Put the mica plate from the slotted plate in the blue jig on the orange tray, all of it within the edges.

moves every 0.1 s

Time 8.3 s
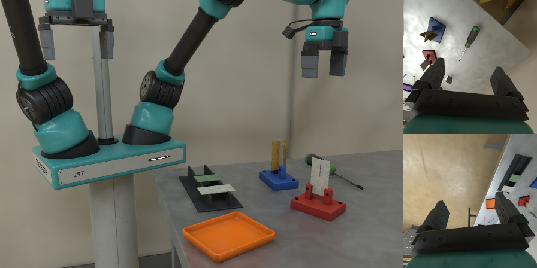C513 R445503422501600499581500558094 L573516472500600500581500558094

L500500500500500500490
L496502498499501499500
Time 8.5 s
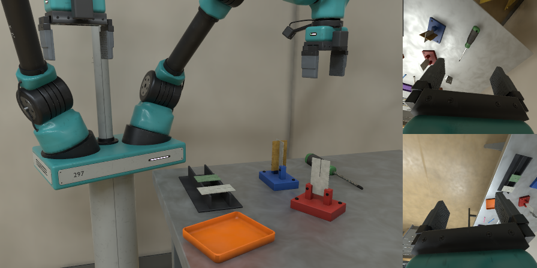C513 R445503422501600499581500558094 L573517472500600500581500558089

L488506496497503499481
L479511493495505498500
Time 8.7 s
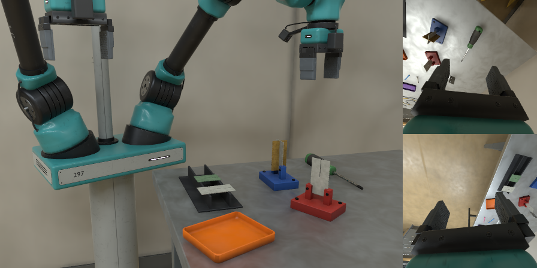C513 R445503422501600499581500558094 L569518471501600497583501556075

L472517489494506497489
L467520487492508496500
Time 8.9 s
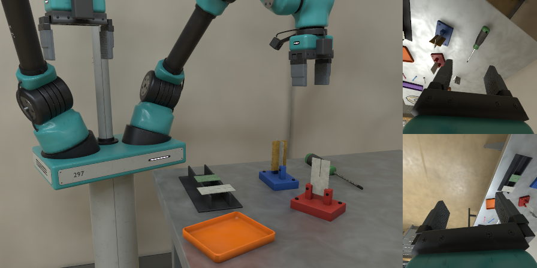C513 R445503422501600499581500558094 L563523468503600492586501551065

L464522486491509496488
L466524485490509496500
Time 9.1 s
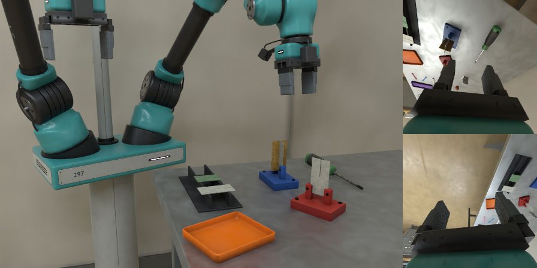C513 R445503422501600499581500558094 L555528465506599485589502545054

L467527483489510496500
L473528484490510495500
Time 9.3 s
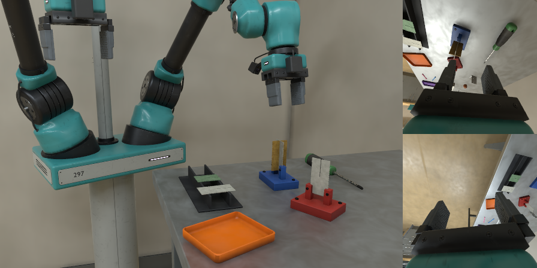C513 R445503422501600499581500558094 L548534461508597477593502538054

L479529484490510495500
L487525486491509496500
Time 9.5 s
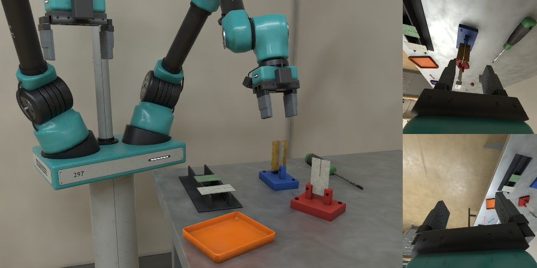C513 R445503422501600499581500558094 L544540458509595469595501531054

L494520489493507497500
L498515493495505498500
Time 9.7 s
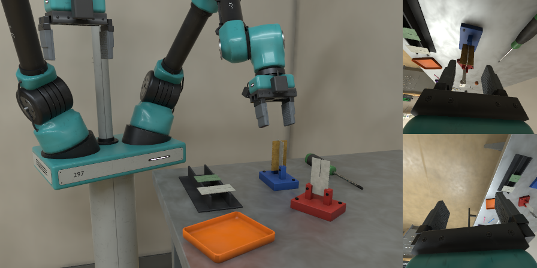C513 R445503422501600499581500558094 L543543456510593465596500527054

L500509496497503499500
L501505498
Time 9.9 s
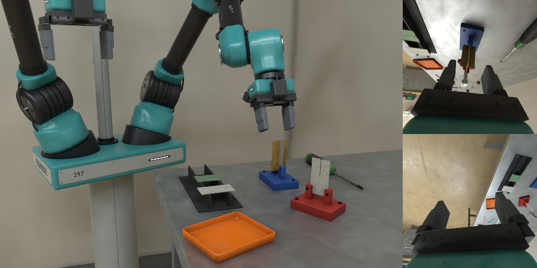C513 R445503422501600499581500558094 L543546455510592463597500524054

L501502499499500500500
hold
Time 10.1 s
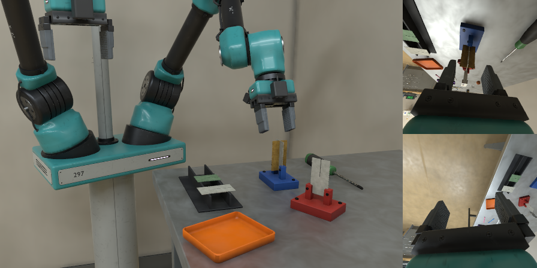C513 R445503422501600499581500558094 L543546455510592462597500524054

hold
L500506498500500500497
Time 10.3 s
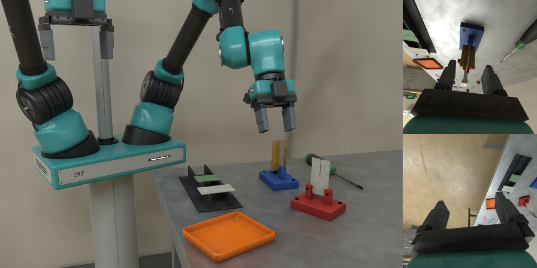C513 R445503422501600499581500558094 L543546455510592462597500525054

L499512497
L499518495500500500497
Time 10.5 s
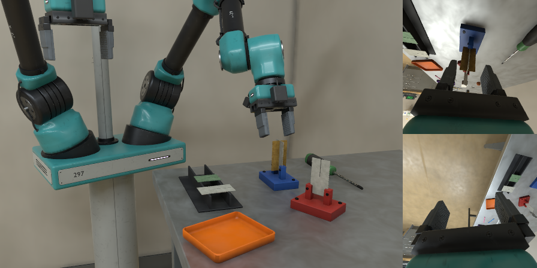C513 R445503422501600499581500558094 L543549454510592462597500524048

L500521494
L501519494
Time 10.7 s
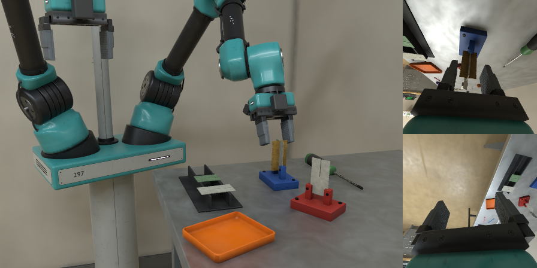C513 R445503422501600499581500558094 L543554453510592462597500525048

L501516495
L501511497
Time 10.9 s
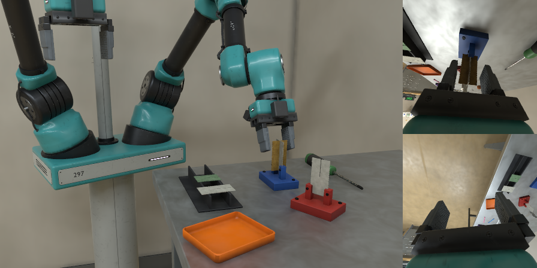C513 R445503422501600499581500558094 L543557452510592462597500525048

L500506498
L500503498
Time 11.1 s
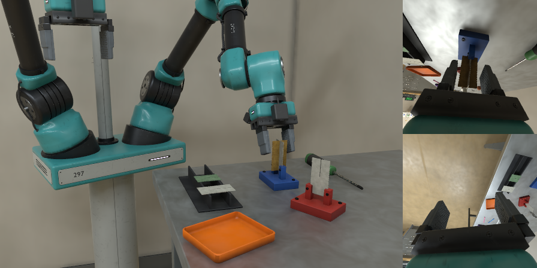C513 R445503422501600499581500558094 L543558451510592462597500525048

L500501499
hold
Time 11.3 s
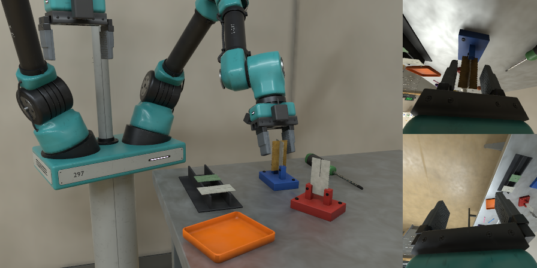C513 R445503422501600499581500558094 L543558451510592462597500525048

L500499500500500500497
hold
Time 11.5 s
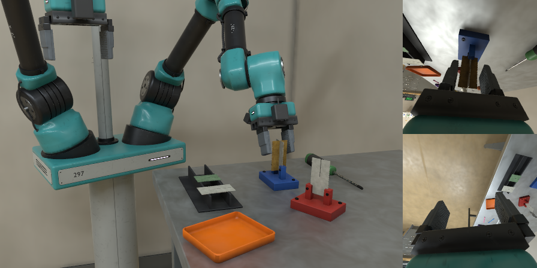C513 R445503422501600499581500558094 L543558451510592462597500525045

L500500500500500500497
hold
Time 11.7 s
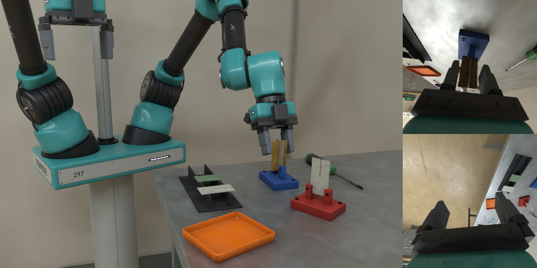C513 R445503422501600499581500558094 L543558451510592462597500525042

L500500500500500500497
hold
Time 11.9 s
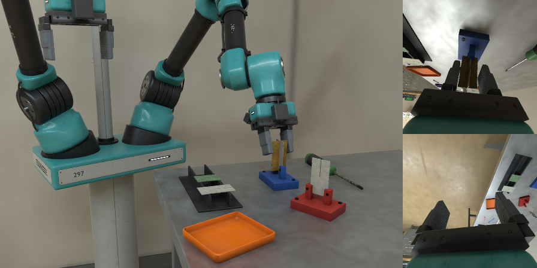C513 R445503422501600499581500558094 L543558451510592462597500525039

L500500500500500500497
hold
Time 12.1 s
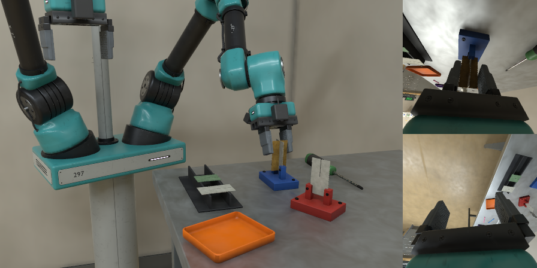C513 R445503422501600499581500558094 L543558451510592462597500525036

L500500500500500500497
hold
hold
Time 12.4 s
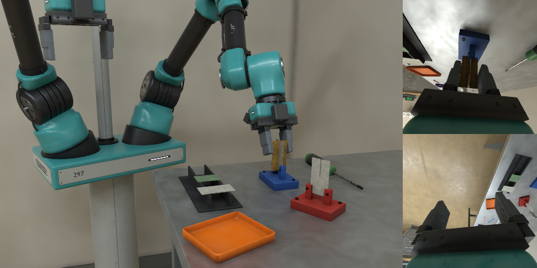C513 R445503422501600499581500558094 L543558451509592462597500525036

L500498500
L500495500
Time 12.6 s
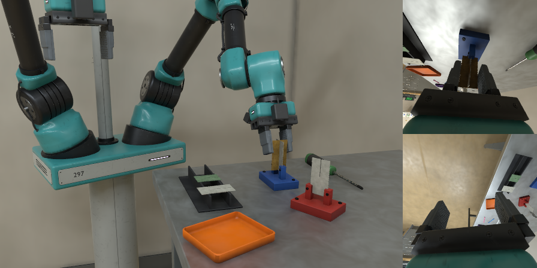C513 R445503422501600499581500558094 L543558451509592462597500525036

L500492500
L500489500
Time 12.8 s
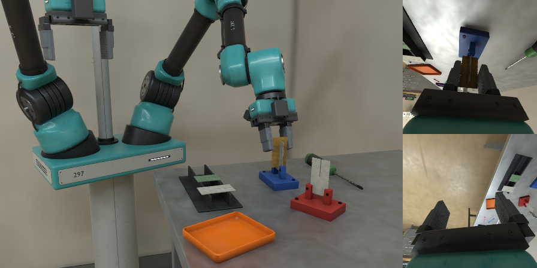C513 R445503422501600499581500558094 L543556451509592462597500525036

L500485500
L500482500
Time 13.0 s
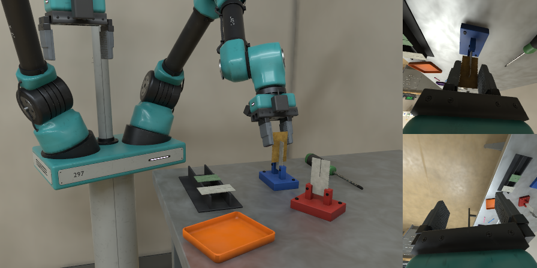C513 R445503422501600499581500558094 L543552451510592462597500525036

L500480501
L500479500
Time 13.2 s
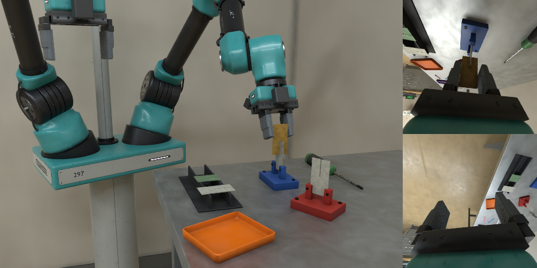C513 R445503422501600499581500558094 L543548451510592462597500525036

L500478500
L500479500
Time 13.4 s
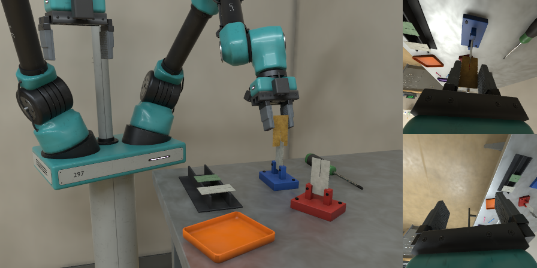C513 R445503422501600499581500558094 L543544451510592462597500524036

L500482500
L500486500
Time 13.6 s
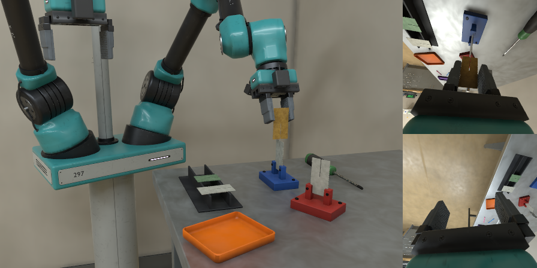C513 R445503422501600499581500558094 L543539451509592462597500525036

L500492500
hold
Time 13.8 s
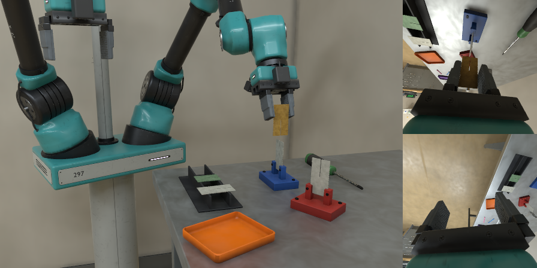C513 R445503422501600499581500558094 L543538451509592462597500524036

hold
hold
L499499498499497502500
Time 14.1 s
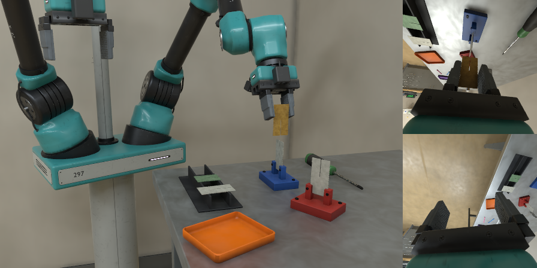C513 R445503422501600499581500558094 L543538451509592462597500524036

L498498495497493504500
L496497490495487508500
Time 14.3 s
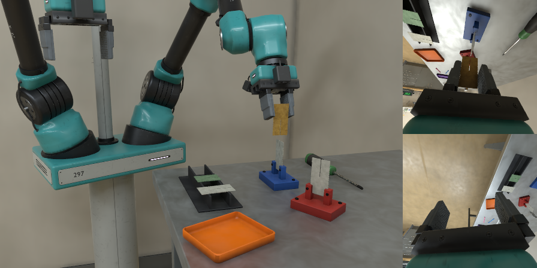C513 R445503422501600499581500558094 L543537451509592461596503528036

L493496485493481512500
L488496476492476517500
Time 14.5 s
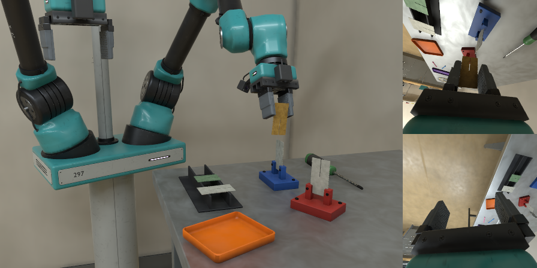C513 R445503422501600499581500558094 L541536447506590457589514542036

L485497468491473521500
L481498461491472523500
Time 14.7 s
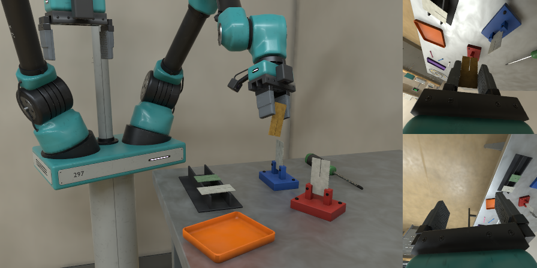C513 R445503422501600499581500558094 L538536440502588452575530558036

L479499458493473524500
L477502453495473527500
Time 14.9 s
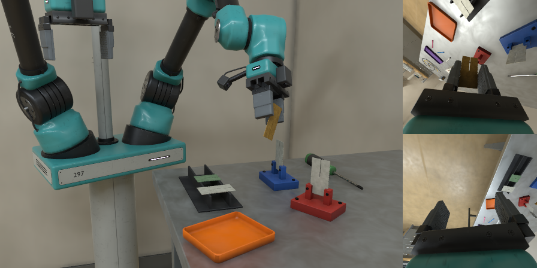C513 R445503422501600499581500558094 L533535431497585447555546570036

L477504451496474528500
L476506451497476529500
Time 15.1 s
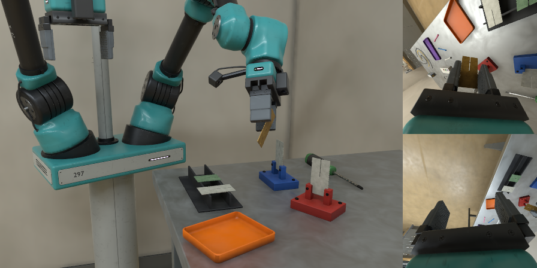C513 R445503422501600499581500558094 L528536420490582443529557577036

L476508452499476530500
L476511453501477531500
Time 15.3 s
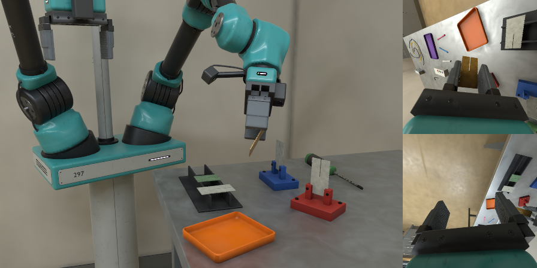C513 R445503422501600499581500558094 L523538409483578440500560580036

L477514455503478531500
L480518460505480531500
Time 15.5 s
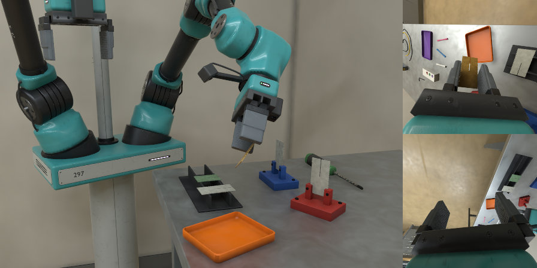C513 R445503422501600499581500558094 L518541399475575439473555579036

L481522464506480531500
L486525472508482529500
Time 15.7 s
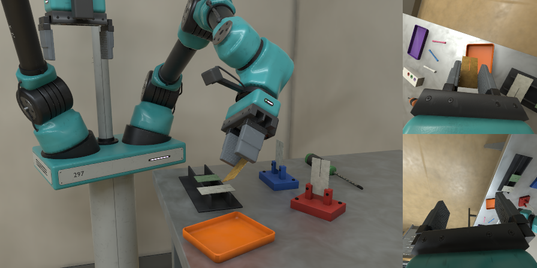C513 R445503422501600499581500558094 L513546391467571438449542575036

L489527479509485528500
L493525487508488524500
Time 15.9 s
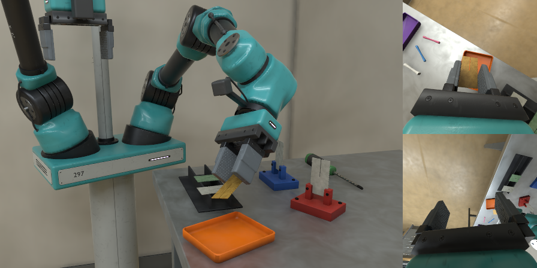C513 R445503422501600499581500558094 L510551386460568439433524570036

L495522492507490519500
L498517497506493513500
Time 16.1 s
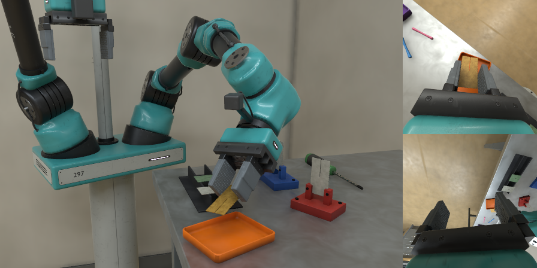C513 R445503422501600499581500558094 L509556384455565439425510566036

L499513499504496508500
L500506500502498504500
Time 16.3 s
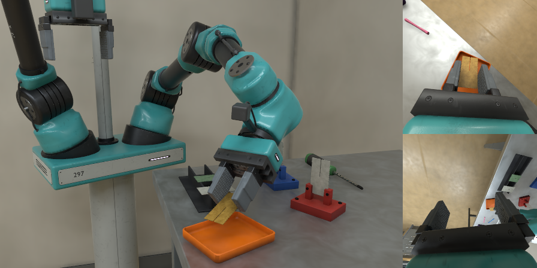C513 R445503422501600499581500558094 L509559384452564439423502563036

L500504500501499502500
L500501500500500501500
